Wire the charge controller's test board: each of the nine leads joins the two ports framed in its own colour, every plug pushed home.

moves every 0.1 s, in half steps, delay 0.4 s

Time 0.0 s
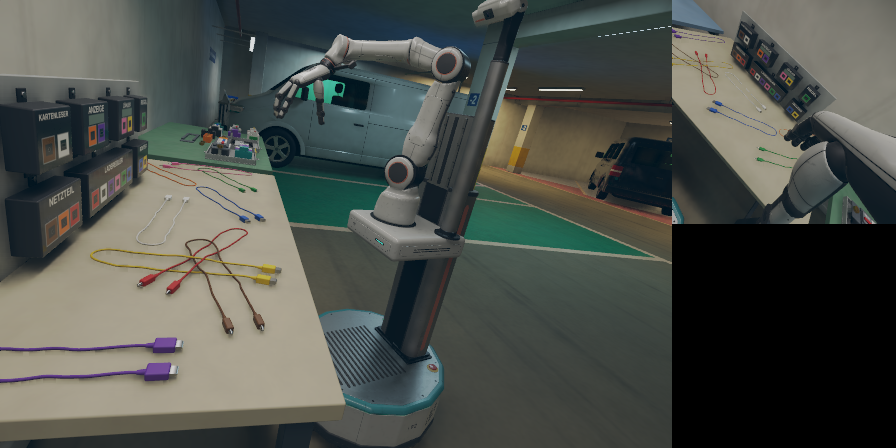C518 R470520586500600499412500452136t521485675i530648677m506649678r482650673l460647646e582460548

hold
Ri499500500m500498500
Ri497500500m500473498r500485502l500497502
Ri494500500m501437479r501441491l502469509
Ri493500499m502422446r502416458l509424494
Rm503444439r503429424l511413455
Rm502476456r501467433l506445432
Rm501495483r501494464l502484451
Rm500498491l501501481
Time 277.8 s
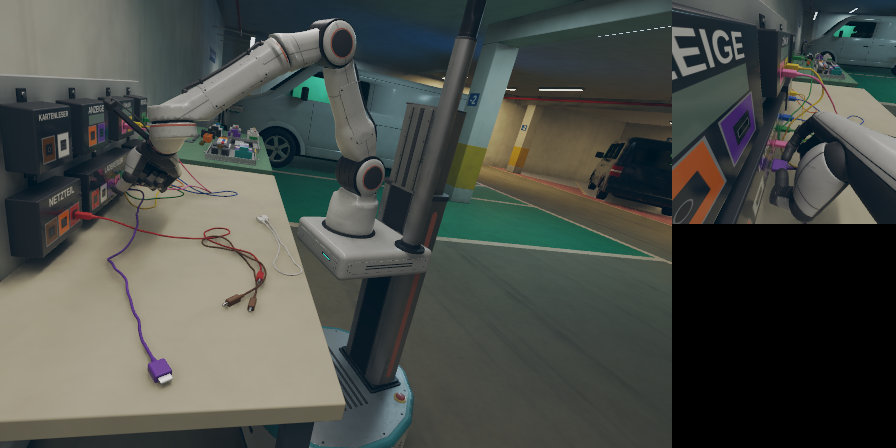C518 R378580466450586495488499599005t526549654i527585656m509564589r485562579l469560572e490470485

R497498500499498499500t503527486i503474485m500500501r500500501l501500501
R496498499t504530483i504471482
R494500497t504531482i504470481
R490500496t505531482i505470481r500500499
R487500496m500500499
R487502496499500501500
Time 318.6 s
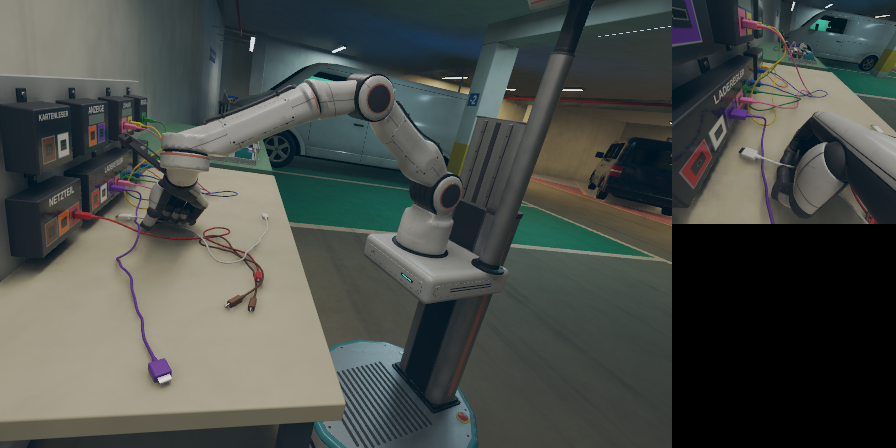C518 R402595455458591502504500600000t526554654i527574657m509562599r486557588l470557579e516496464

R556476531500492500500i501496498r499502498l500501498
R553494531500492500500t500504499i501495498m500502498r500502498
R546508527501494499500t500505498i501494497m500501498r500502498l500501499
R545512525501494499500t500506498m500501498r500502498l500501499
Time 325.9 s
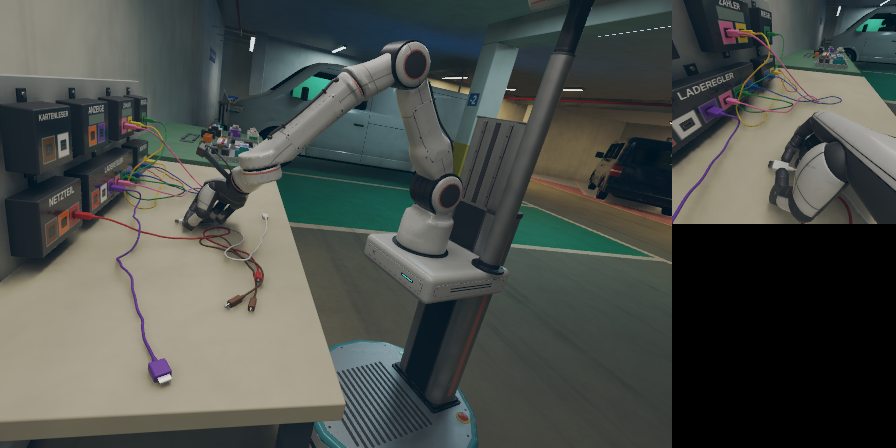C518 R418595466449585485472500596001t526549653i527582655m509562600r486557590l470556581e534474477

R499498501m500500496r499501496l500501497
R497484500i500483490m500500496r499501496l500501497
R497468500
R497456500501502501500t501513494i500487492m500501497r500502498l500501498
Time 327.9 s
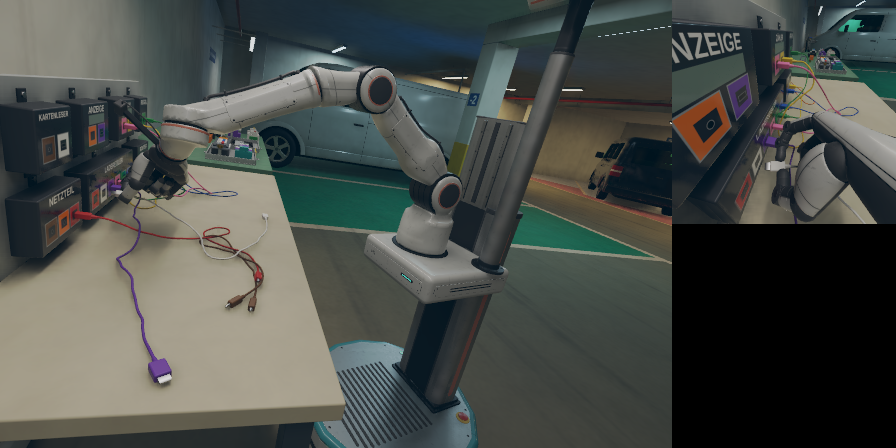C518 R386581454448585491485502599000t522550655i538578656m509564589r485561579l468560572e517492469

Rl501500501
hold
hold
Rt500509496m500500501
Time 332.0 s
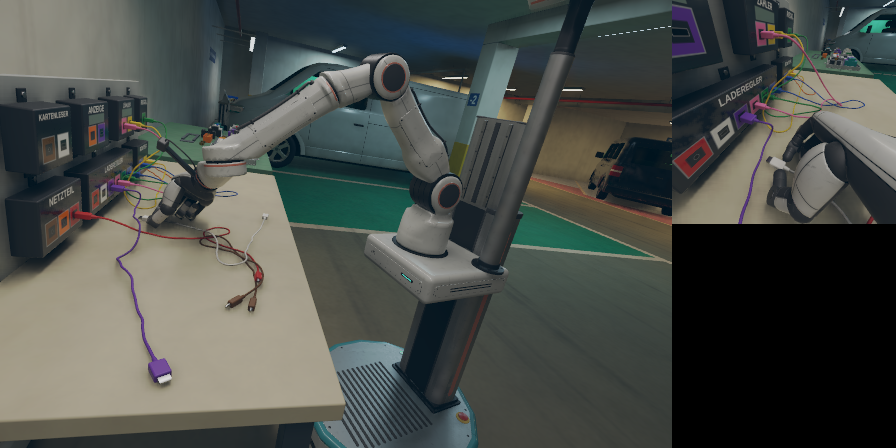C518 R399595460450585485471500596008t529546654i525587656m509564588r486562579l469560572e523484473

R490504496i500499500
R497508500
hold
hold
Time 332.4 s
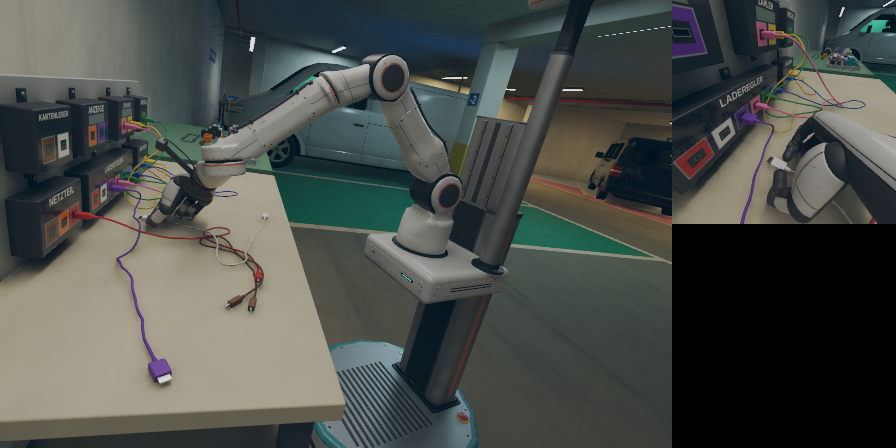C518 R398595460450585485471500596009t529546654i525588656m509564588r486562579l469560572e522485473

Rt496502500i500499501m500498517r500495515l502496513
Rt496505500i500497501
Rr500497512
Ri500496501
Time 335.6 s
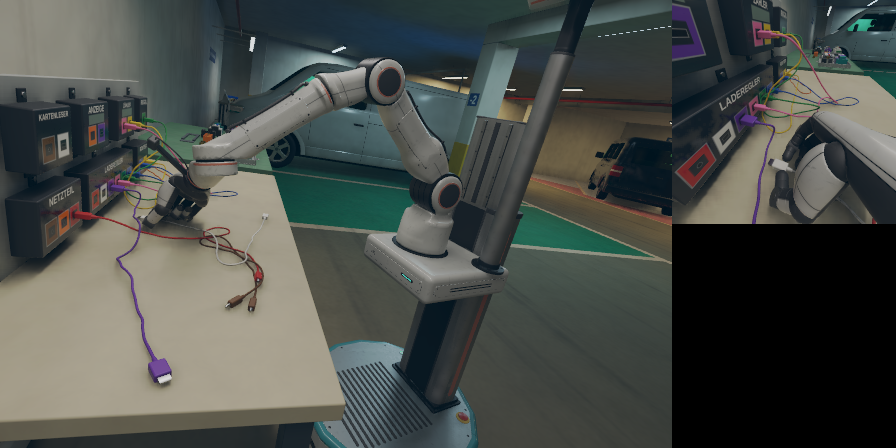C518 R398595460448585488479501598007t525546654i525587656m509561603r486556589l469557580e521486471

R497504500l501499501
R500508500
R501508501
hold
Rt499504501i500496501m500500501r500501501l501500501
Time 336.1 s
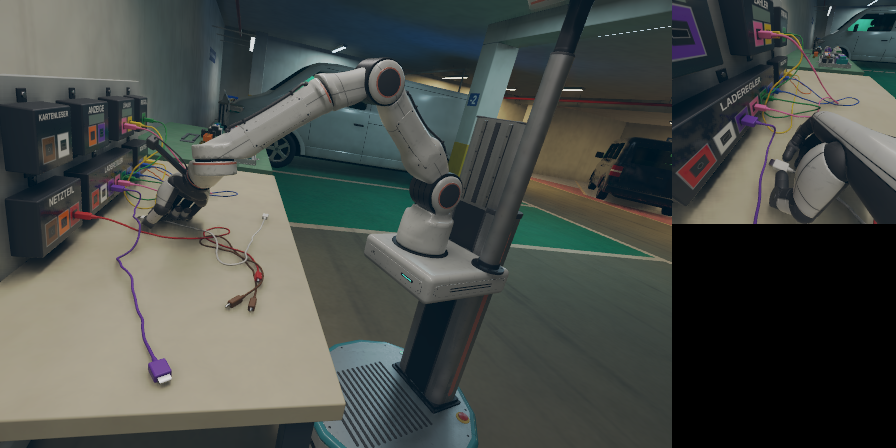C518 R397595459448585488479501598007t525546654i525588656m509561604r486556592l469556583e521487471

hold
Ri500496501
Rt499499500i499500500
Rt500505497i501494497m500500499r500500498l500500499
Rt501512494i502487494m500500496r500500496l500500496
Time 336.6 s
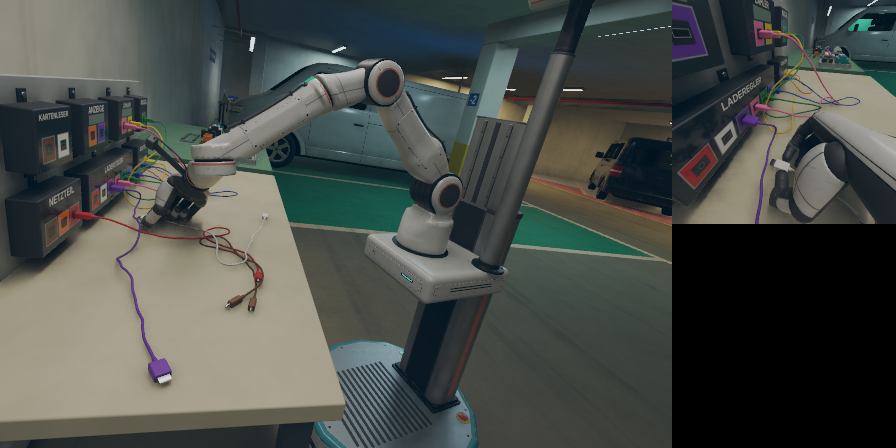C518 R397595459448585488478501598004t525548655i526585656m509561605r486557594l470556584e521487471

Rt501518492i503483491m500500495r500500496
Rm500500495r500500496l501501496
Rt501518493i503484492m500500495r500500496l501501497
Rm500500496r500501496l501501497
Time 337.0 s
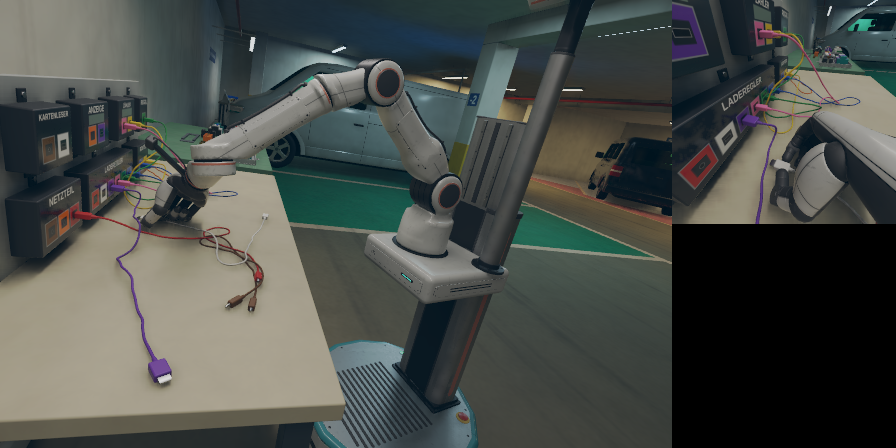C518 R397595459448585488478501598002t525549654i526583655m509561604r486557593l470556584e521487471

Rm500500496r500501496l500501497
Ri503483491m500500496r500501496l500501497
hold
R501502501m500501496r500501496l500501497
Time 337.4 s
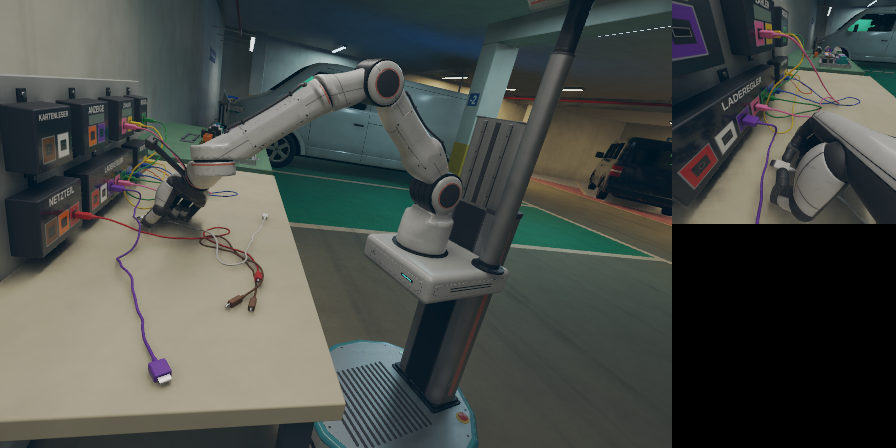C518 R397595459448585488478501598001t525550654i526583656m509561597r486557587l470557578e521487471

R500492500
R499478501
R499462501t502515493i503484492m500502498r499502498l500501498
R500446500500500503500t501510495i502488494m500502497
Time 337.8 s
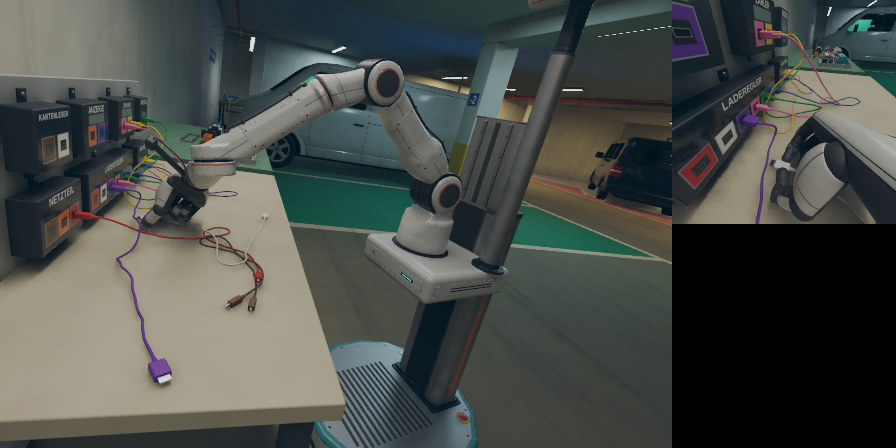C518 R397595459448585488478501598001t525550654i525583656m509562592r486558583l469558575e521487471

R499428499499502504500t501506497i502492496r499502498l500501498
R497416497496502507500r500502499
R494412495496502507500l501500500
R488430492497504506500m500500501
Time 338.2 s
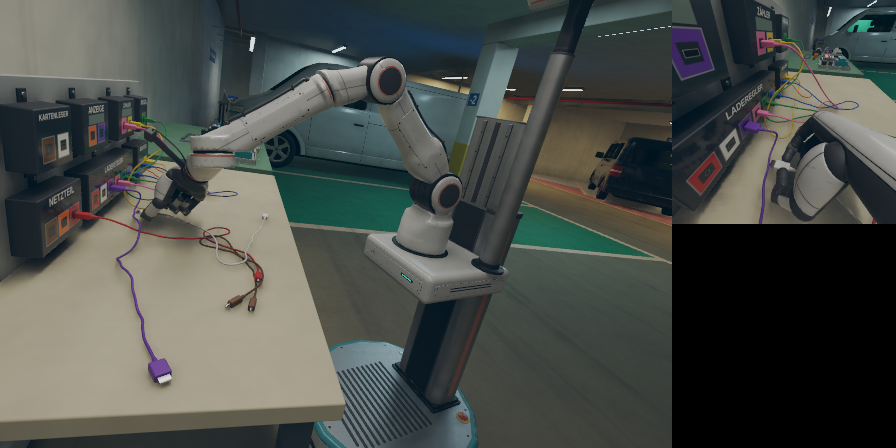C518 R396590459448585488479501598001t525551654i525583656m509564590r486560580l469560572e522486472

R477460487499506501500t501508497i501492496
R470504485500506497500t501510496i501490495
R471546487501504493500t502511495i502488494
R476560491503502491500t502513494i503486493
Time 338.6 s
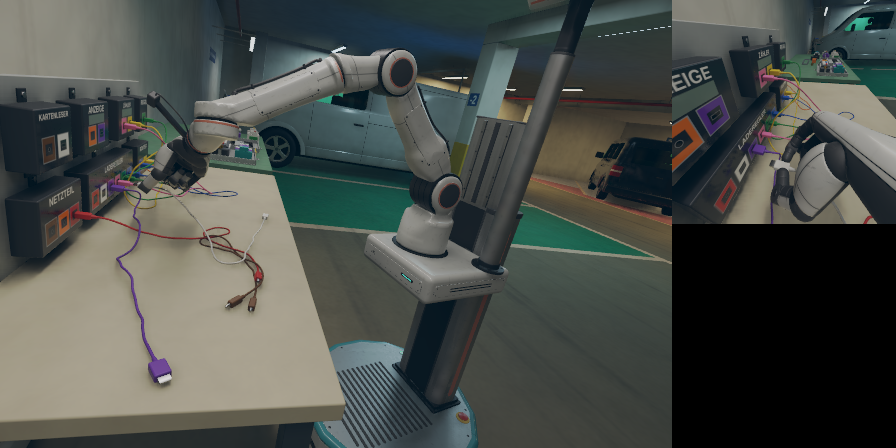C518 R395571458444582487480502598002t525550654i526583656m509564588r486561579l469560571e527480474

R481546494501502496500t502515493i503485492
R489524498t502517492i503483491
R494510500500500500500t502515493i502485492
R499502501t501511495i501489494m500500499r499500499
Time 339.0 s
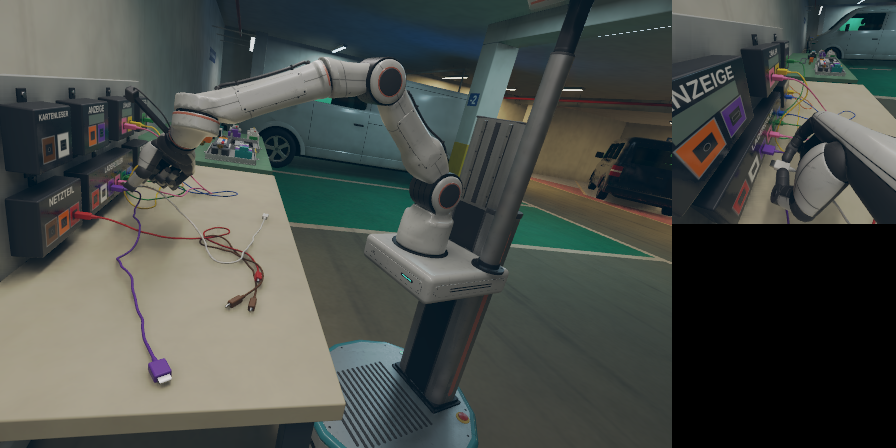C518 R388575455447584490484502599002t525550654i526583656m509564589r486562579l469560572e522486471

Rt501506497i500493496r499501499
hold
hold
Rm500500501r500499500
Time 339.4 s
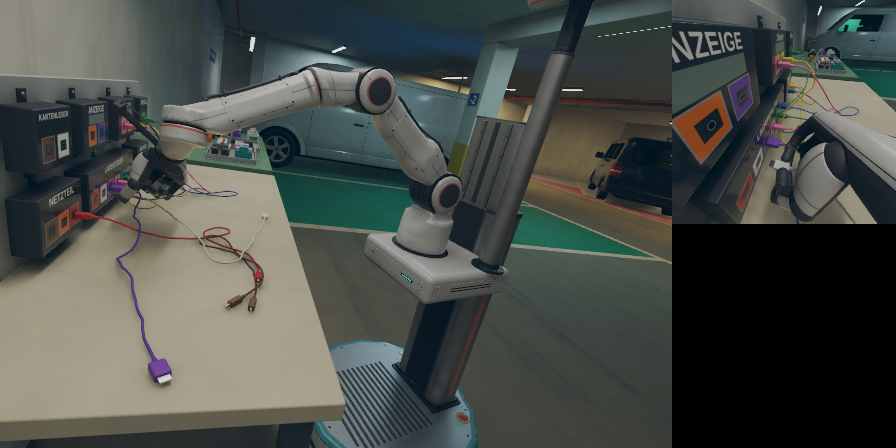C518 R386581454448585491485502599002t525550654i527583656m509564589r486562579l469560572e517492469

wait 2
R494496497
R489496495501500499500
R487496493
R487494493503500500500
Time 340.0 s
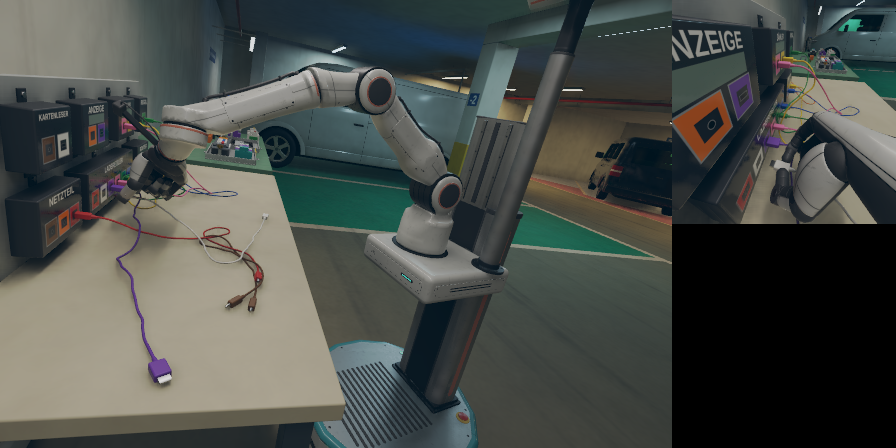C518 R386581454448585491485502599003t525549654i526583656m509564589r486561579l469560572e517492469

R487494496
R490498499
R490498499
R493498499
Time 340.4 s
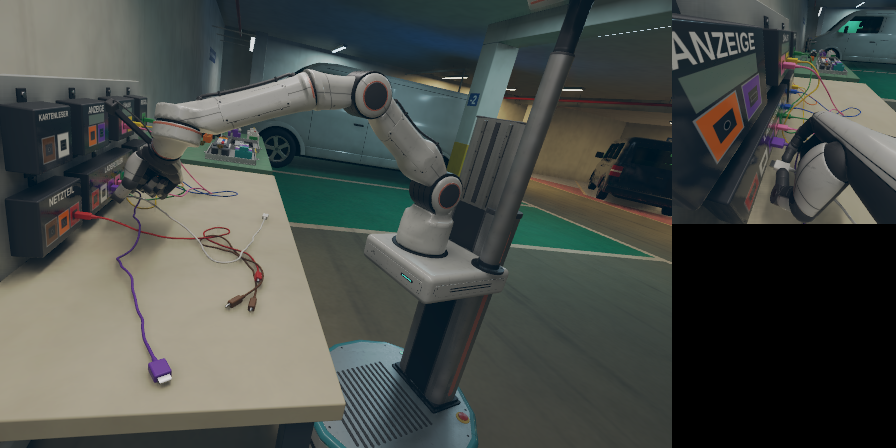C518 R383580453449586491485501599003t525549654i526583656m509564589r486561579l469560572e515495468

R494498500
R494500500t501509497i501491496l500499501
Rt502511496i502490495
Rt502513495i502488494
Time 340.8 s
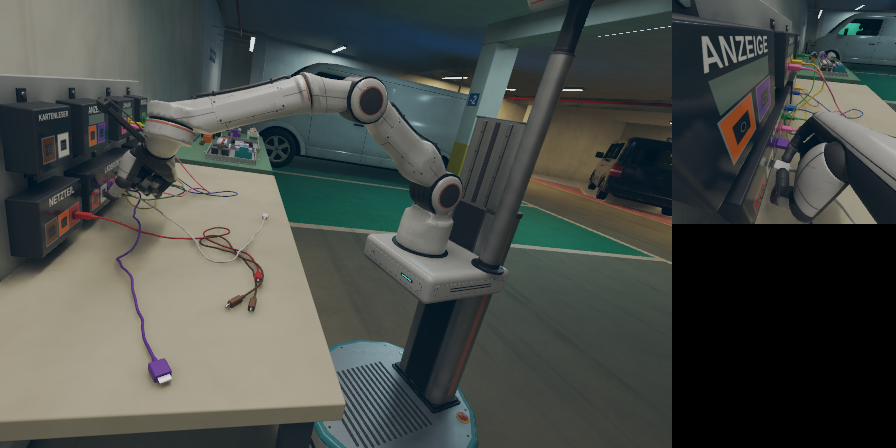C518 R381580452449586492485500599003t525549654i526582656m509564589r486561579l469560572e513498467

Rt502515494i503486493r500501500l501500500
Rt502517493i503485492
R496500502t502518492i503484491
hold
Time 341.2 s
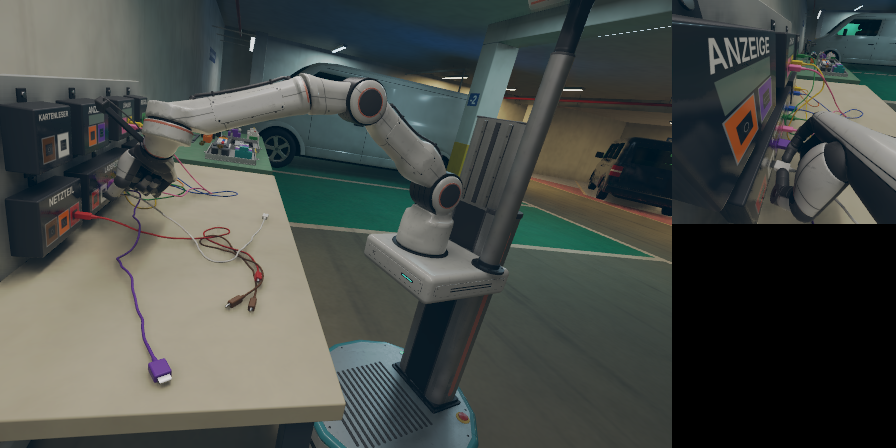C518 R380580452449585493485500599003t525549654i526582656m509564589r486561579l468559572e513499467

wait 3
R496500504500494500500t503521490i504480489
R493502504501490501500t504528484i506474482
R492502506t504530483i506473482
R492502503500498500500t505531483i506471481
R489504503500504500500i506471481
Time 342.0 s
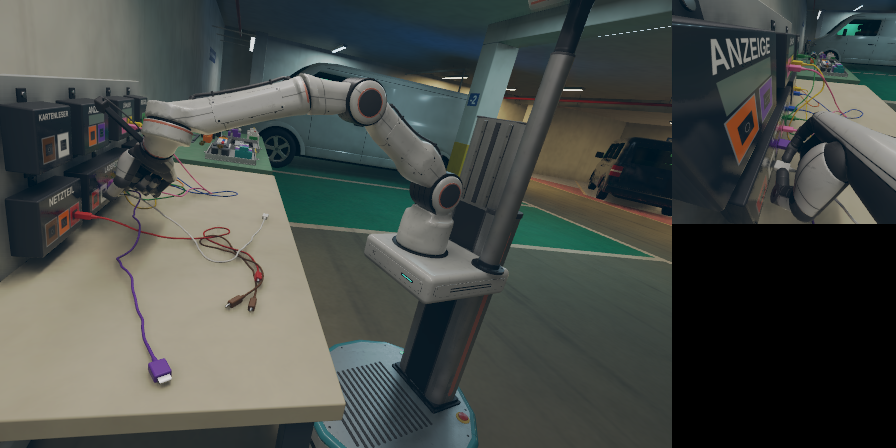C518 R380580452449585493485500599002t525550654i526582656m509564589r486561579l469559572e513499466

R487504502499506499500
R486504500497508500500
R484504499499508501500
R484506499500506500500
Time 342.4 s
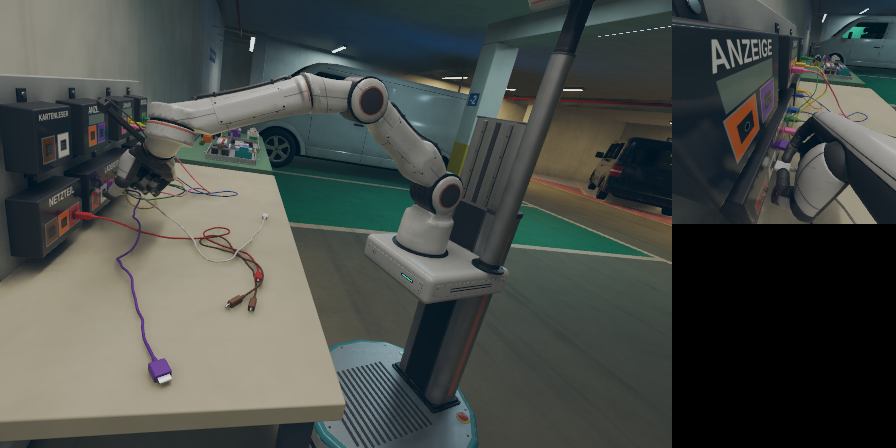C518 R380579452448585492482498598002t524550654i526583656m509564589r486561579l469559572e513498467

R487506499499504499500
Rt507531482
hold
hold
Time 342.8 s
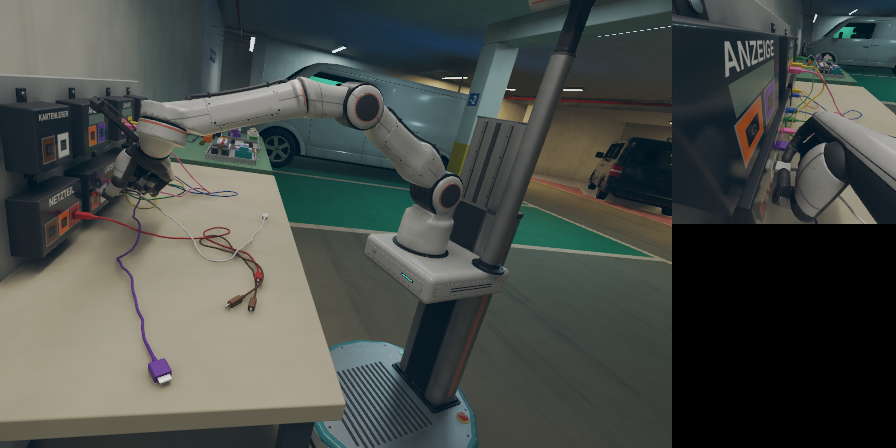C518 R378579452448585496489498599002t522550654i526583656m509564589r486561579l469559572e510504465

R492506503501498501500
R492506503506498503500
R492506503507500501500
R490508505507502501500
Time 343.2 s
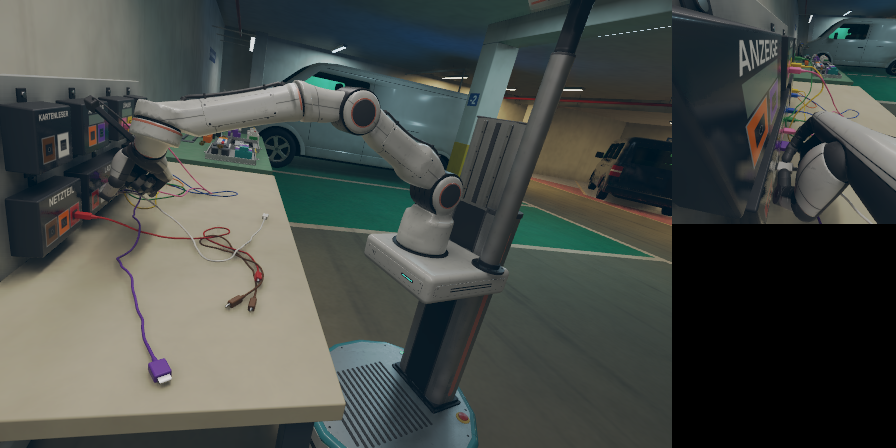C518 R378579452448585497491497600002t522550654i526582656m509564589r486561579l469559572e510505465

R489508503507502501500
R487506505504502501500
R486506503
hold
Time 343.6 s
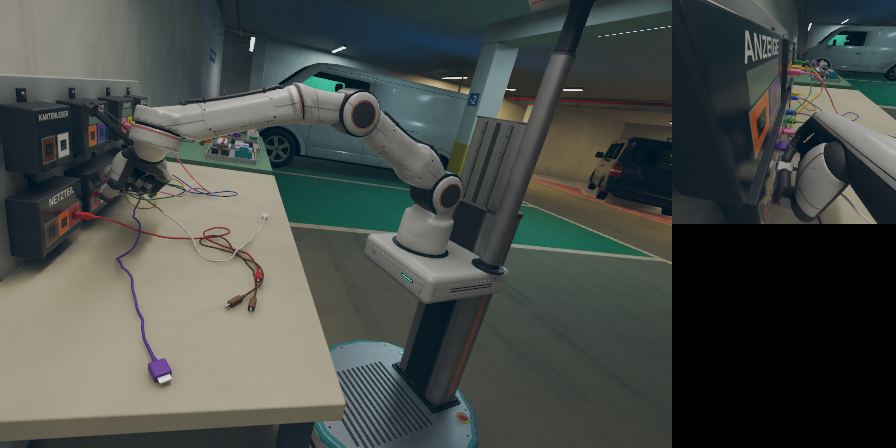C518 R378580452446584502491492599002t522550654i526583656m509564589r486561579l469559572e509507463

R487504502500500500500
hold
hold
R489504503
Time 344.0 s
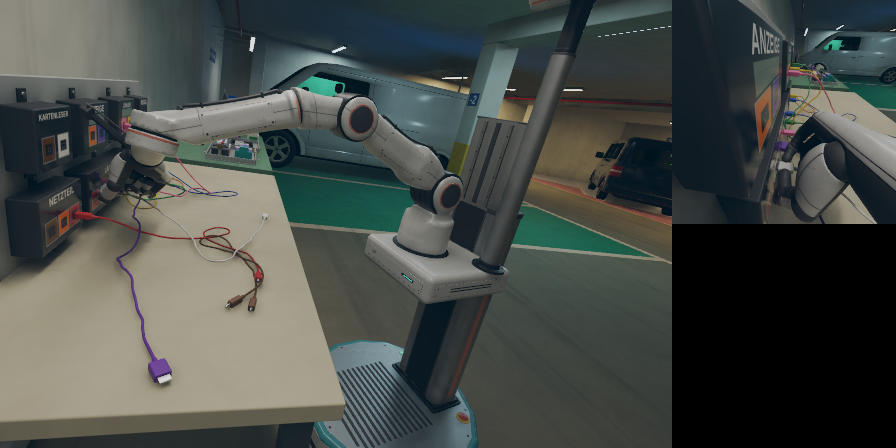C518 R377580452446584504493490599002t521550654i526583656m509564589r486561579l469559572e509509462

hold
hold
R493502502
R497502500
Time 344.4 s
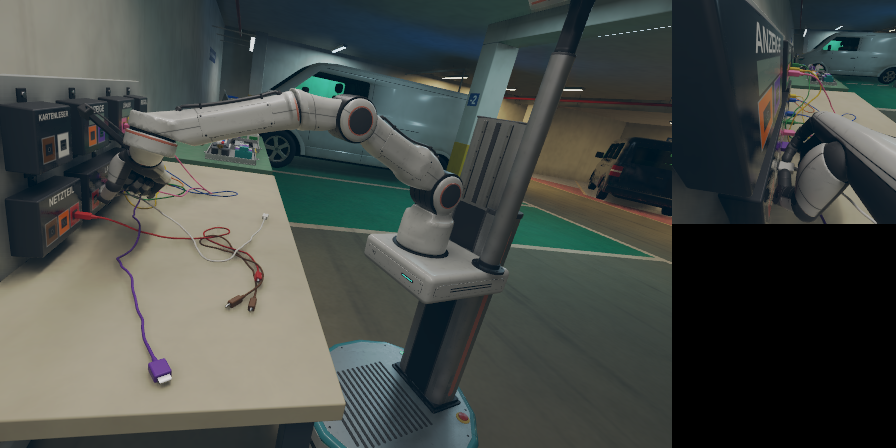C518 R377580452445584505493490599002t521550654i526582656m509564589r486561579l469559572e508509462

R500502503
R502502504
hold
hold
hold
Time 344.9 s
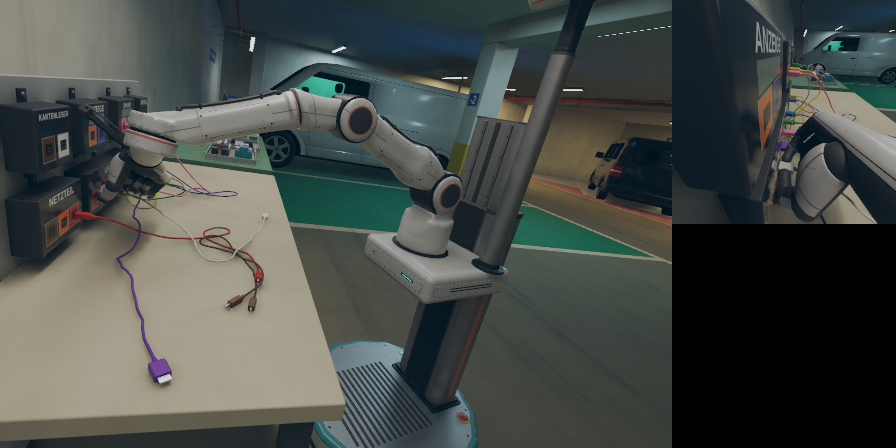C518 R377580452445584505493490599002t521551654i526582656m509564589r486561579l469559572e509509462

R499502501
R494502500t505524487i505478486
Rt502508496i502492496
R496502502499500499500t500499500i501500500
Rt500498500i500501500
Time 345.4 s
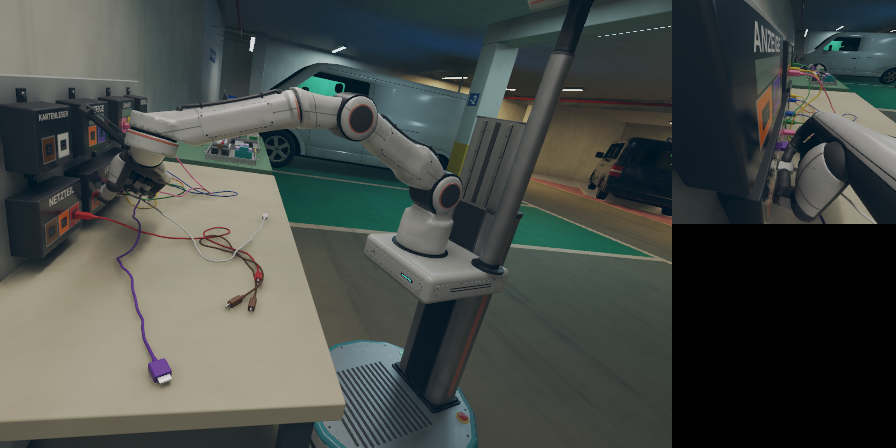C518 R377580452446584505493490599002t522550654i526582656m509564589r486561579l469559572e509508462

Rt500498500i499502500
R499502501t500498500i499502500
Rt501494500i499506500m500499503r500499502l500499502
R501502501500500500500t502495501i499507501m500499508r500500505
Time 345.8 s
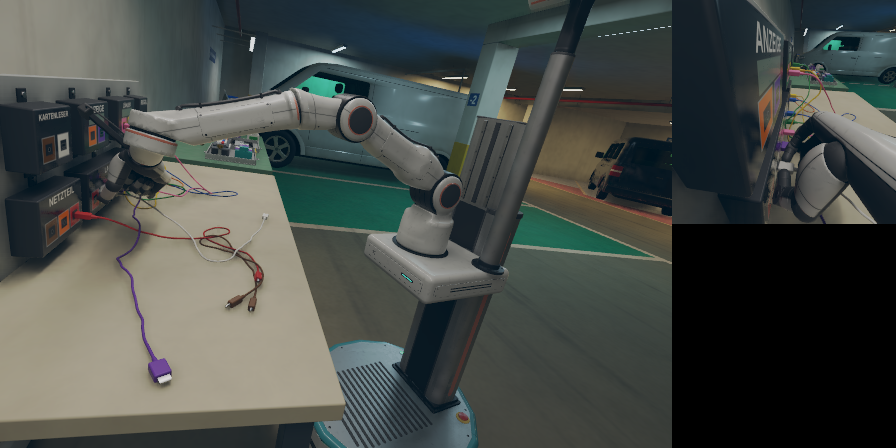C518 R377580452446584504493490599004t521549654i526583656m509564589r486561579l469559572e508509462

Ri499508501m500499508r500497508l501497507
Rt502498501i499506501m500500509r500499504l501499504
Rt503499501i499504501m499499508r500496506l501498507
R500500503t503499501m499499507r500498507l501499506
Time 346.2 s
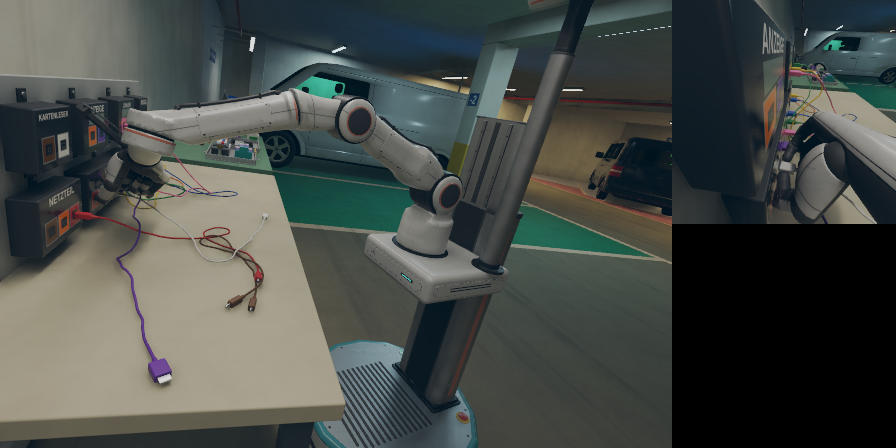C518 R377580452446584505493490599009t522545654i525586655m509564590r486561581l468559573e508510462

hold
R499498504t504498501m500500502r500500503
R499496504i500501501r500500501l501500501
Ri500500501m500500501
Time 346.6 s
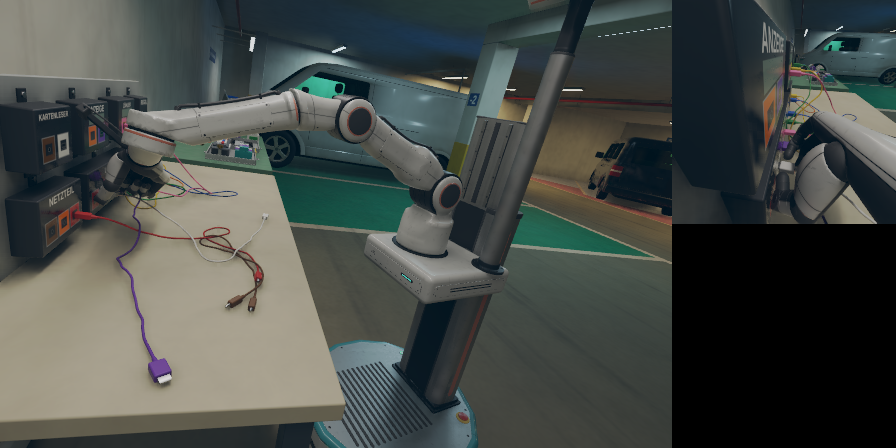C518 R377580452446584505493490599012t522544654i524592656m509562603r486557590l469556581e508510462

R500496503t505498501
Ri500499500
Rt505499500
Ri500499500
hold
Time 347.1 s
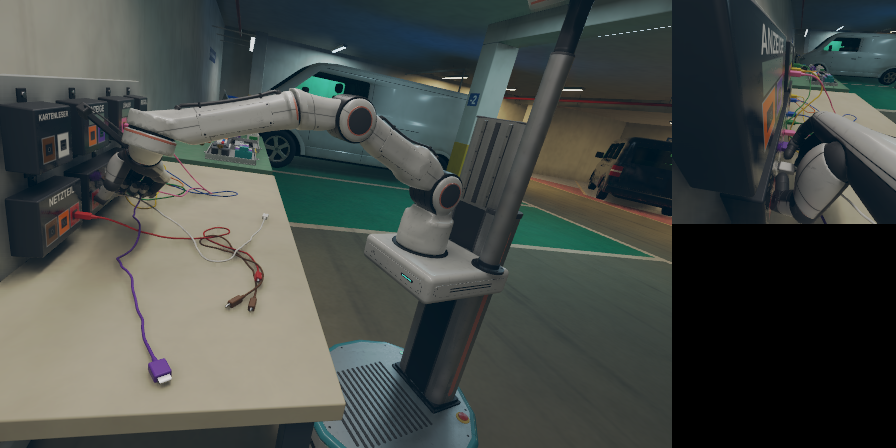C518 R377580452446584505493490599013t523543655i525592657m509562605r486557593l470555584e509509462

Rt505500500i499498500
R504496501
R511496502
R520496505497496500500i500499500
R524498506494490497500t500501500
R526498508493486496500t497501500
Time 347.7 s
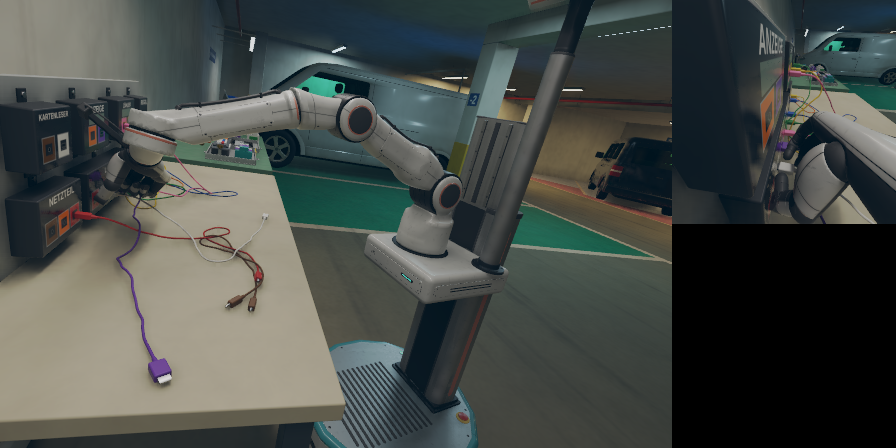C518 R377580452446584505492490599012t524542654i524591657m509562605r486557593l470555584e509508462

R524500506494484497500t496501500
R516500504497490497500
hold
R501498501
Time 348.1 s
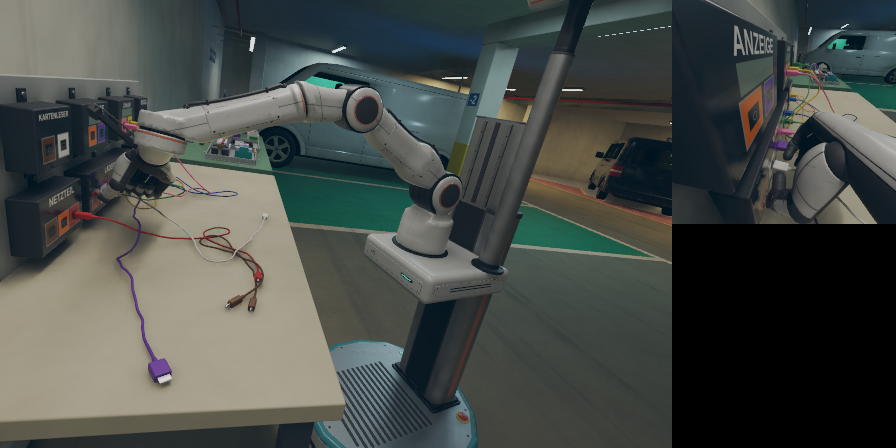C518 R381580453447585500487492599012t528543655i524591657m509562605r486557593l470555584e513499465

Rt500502500i500497499
Rt500502499
Rt501508497i502491496m500500497r500501497l500500498
Rt500500499i500498500m500500501r500500501l500500501
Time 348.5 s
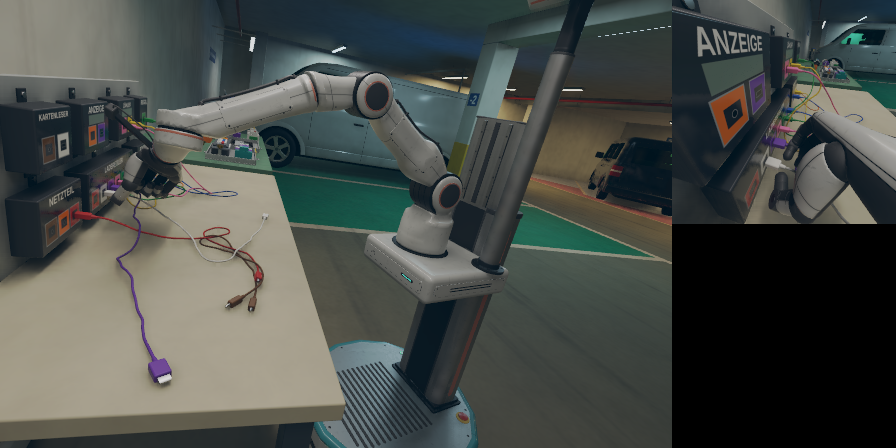C518 R384580453448585495481495598012t524543655i524591657m509562605r486557593l470555584e515495467

Rt500506498i501494497m500500498r500500498l500500499
Rt499498502i499503502m500501502r500500502l500500501
hold
Rt500497502
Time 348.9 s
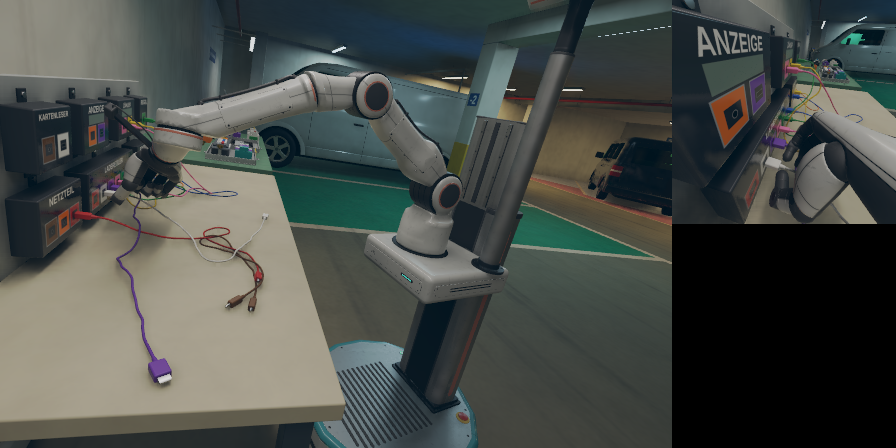C518 R384580453448585495481495598004t525548653i526585655m509561603r486557592l470556583e515495467

Rm500500501
hold
hold
R500502500
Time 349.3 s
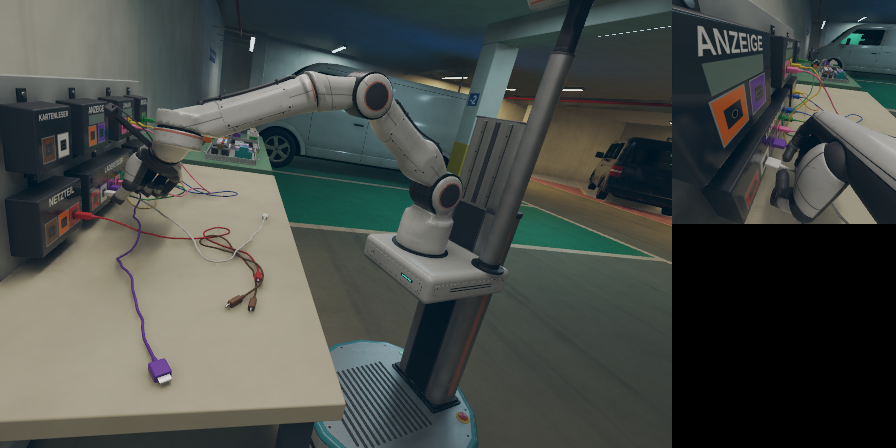C518 R384580453448585495481494598007t524546655i525588657m509562605r486557594l469555584e515495467

R499504499t500504500i500497500
Rt500506500i501495500
R499498501i501495500
R499498504i501494500
Rt500502500i500499500
R499498504t501503497i501494497r500500499
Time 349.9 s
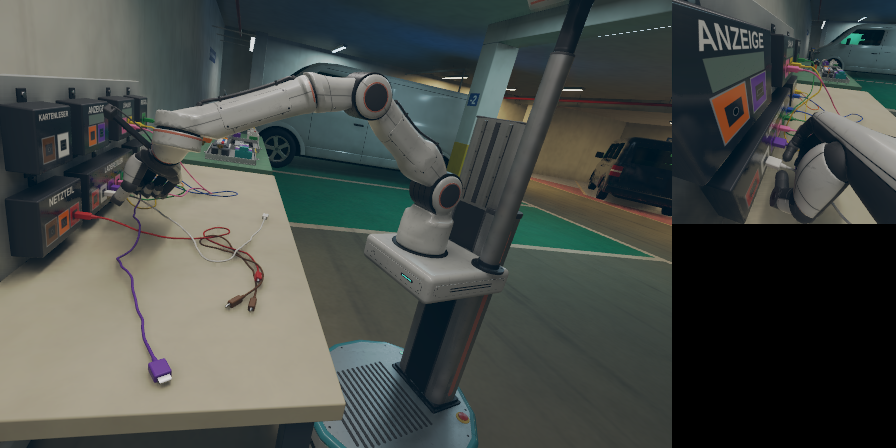C518 R383581453448585495481494598005t524548655i525587657m509562605r486557594l469555584e515496467

R499498504t502516491i503484490m500500496r500500496l501501497
R494500503499502501500t504526484i505474483l501501496
R490498502t505530482i506473482m500500495r500500496
R484498499500502500500t506531481i506471481m500500495r500500496l501501496
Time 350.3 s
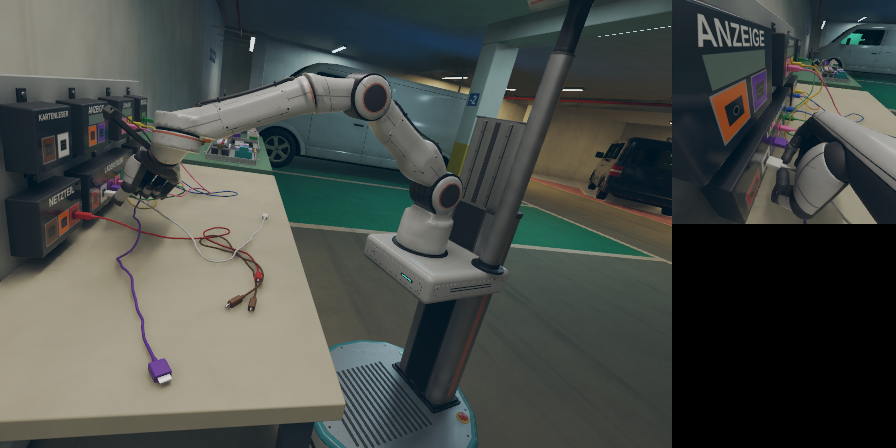C518 R383581453448585495481494598000t524551655i526583658m509562605r486557594l469555584e515496467

R480496498500504500500t505527485i505475484r500500496
R477490492i505477487m500500496r500501496l501501497
R473490491500502500500m500500496r500501496l500501497
R473490488m500500496r500501496l500501497
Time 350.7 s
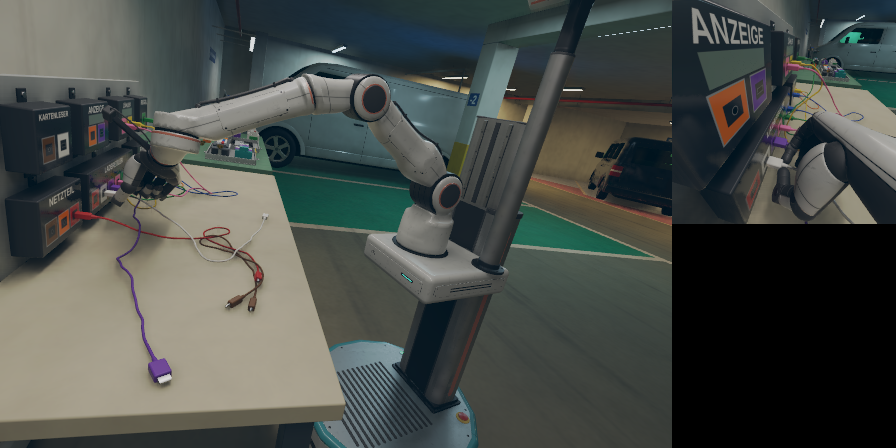C518 R383582453448585495482495598000t523555652i527577654m509562601r486557590l470556581e514497467

R474490487m500500496r499501496l500501497
Rt506523487m500501496r499501497l500501497
R473490491
Rm500502498r500502498
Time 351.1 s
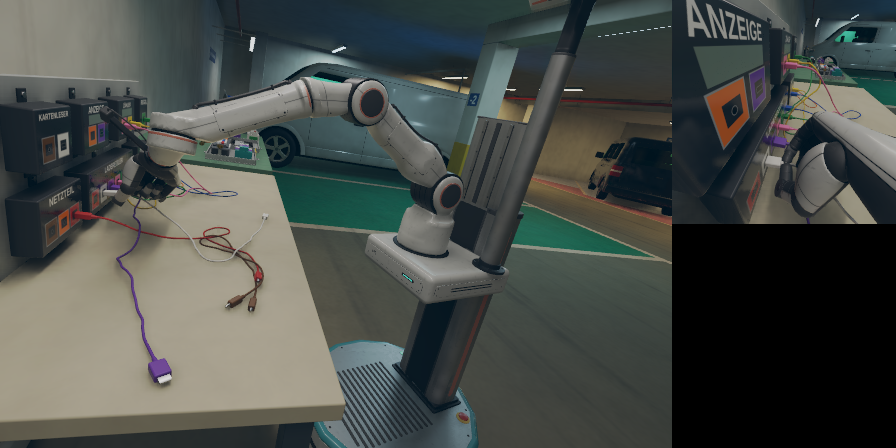C518 R382583454448585497487496599000t523560650i527575652m509562595r486558584l470558576e513500466

hold
hold
R486496495
R497500500r499501499
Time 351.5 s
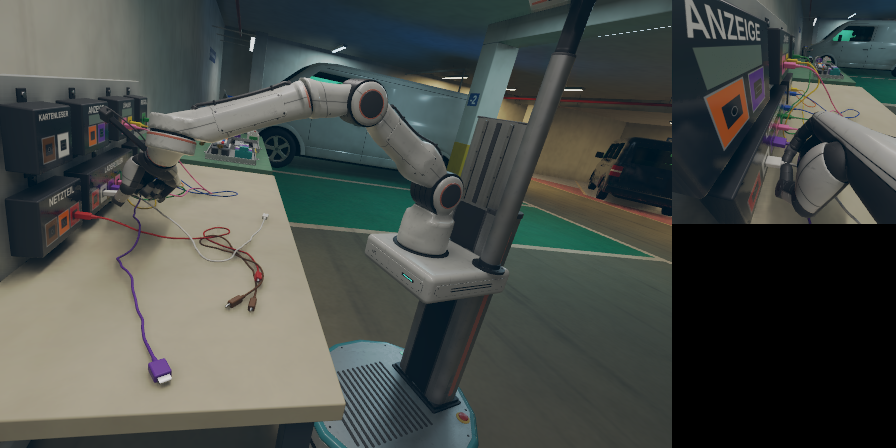C518 R382583453447585497487496599000t522559651i527575652m509563590r486559581l469559573e513500466

R499502501t505516491i503484492m500500503r500500502l501499502
Rt503499499i500501499m500499505r500499505l501497508
Rt502487503i498512503m500498513r500499509l501498506
R496496499501498499500t502485503i498514503m500499508r500498506l501498509
Rt502485504i498514504r500499503l500499506
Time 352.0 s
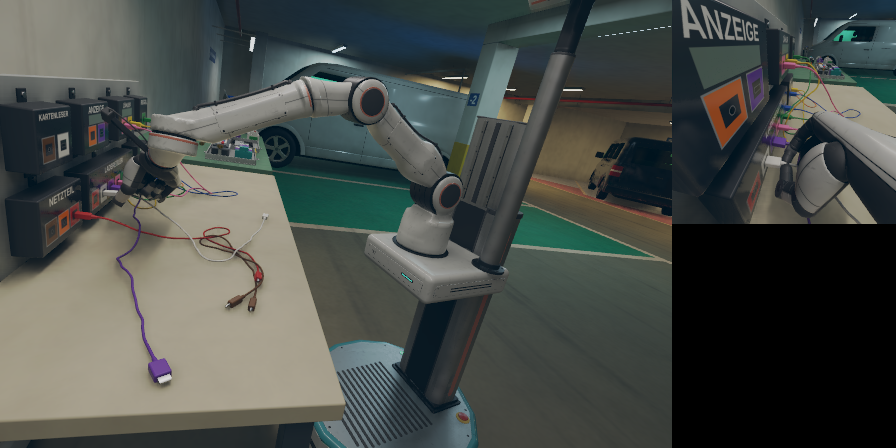C518 R382583454447584496486495599000t522559652i527575653m509564589r486560580l469559573e513498466

Rt501493502i499507502m499500503r500500503l501498504
Rt500499500i499505501m499500503r500500503l500500502
Rt500502499i499504501m500500503
Rm500500503r500500503
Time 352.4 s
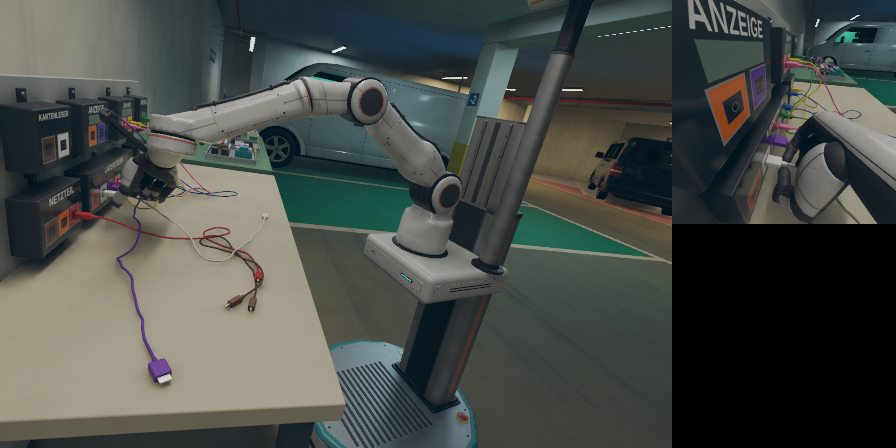C518 R382583453447585497485495599007t524546654i525586656m509562600r486558588l470556582e513499466

R503498506r500499502
R507486504r500499502
R514472502
R524464498i500500501
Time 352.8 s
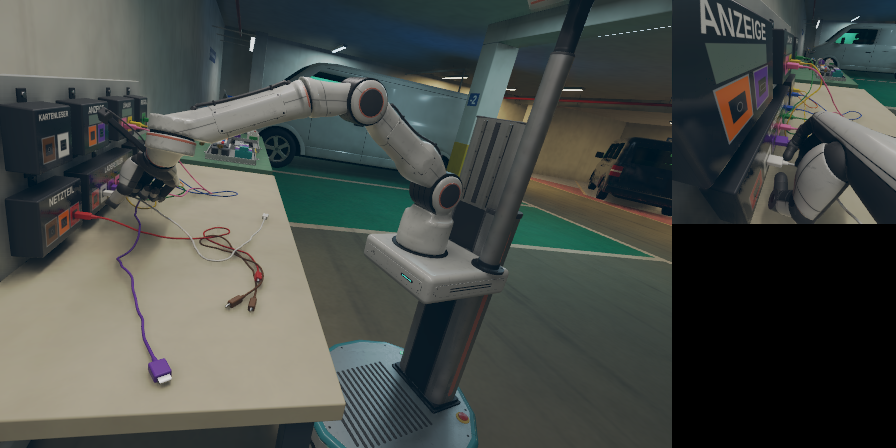C518 R382583453448585497485494599011t525543654i525589656m509562604r486558592l469556585e513499466

R531468496i500497499
R523480499
hold
hold
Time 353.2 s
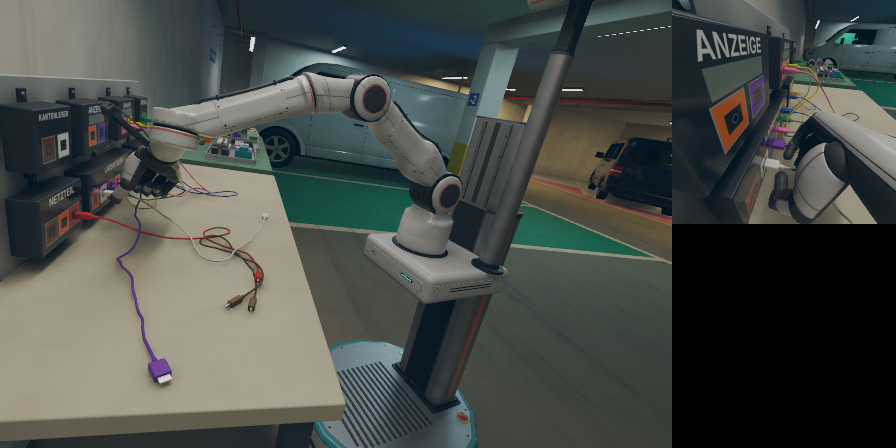C518 R385578453448585497485495599012t525544654i524592657m509562605r486557593l470556585e516495467

Ri500499500
hold
B491502500
B478504500
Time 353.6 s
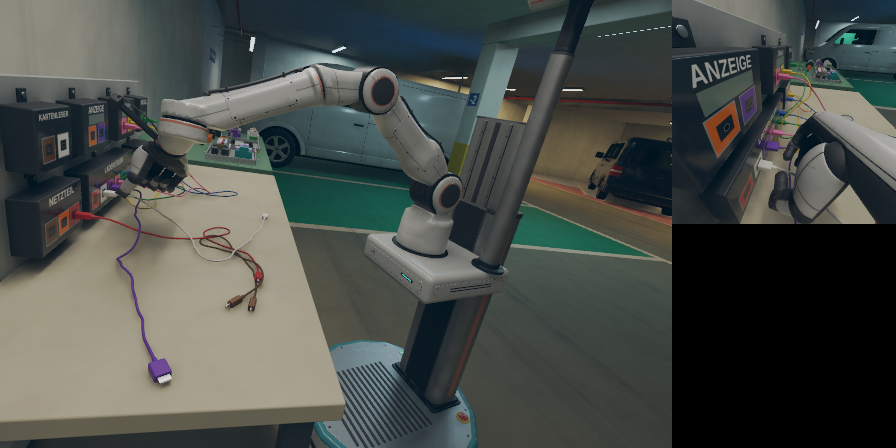C518 R387576453448585497485495599011t525544654i525590656m509562605r486557593l470556585e518492467

B469506500
B471506500
B484504500
hold
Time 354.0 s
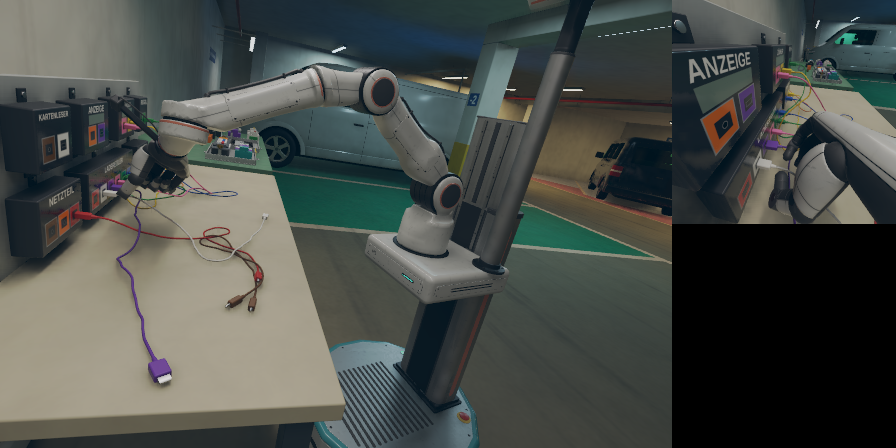C518 R391576454448586497485495599011t525544654i525590657m509562605r486557593l470556585e522492468

hold
hold
hold
hold
